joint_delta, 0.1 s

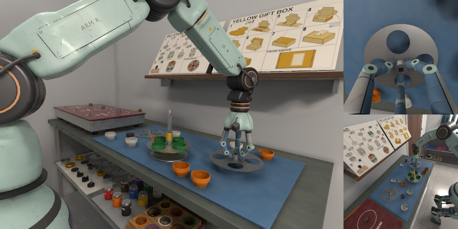R joints 20 38 83 4 50 -102, 521 -200 58, 1 0 -100, 19 98 0, 21, tips 0 -18 146, 16 10 147, -16 9 146. Torso joints 230. Base. Camera -63 -448 291, 72 68 -17, 69 -72 2

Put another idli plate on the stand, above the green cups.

R484445525491532556485t500514493i481489489m517491490 B500500500
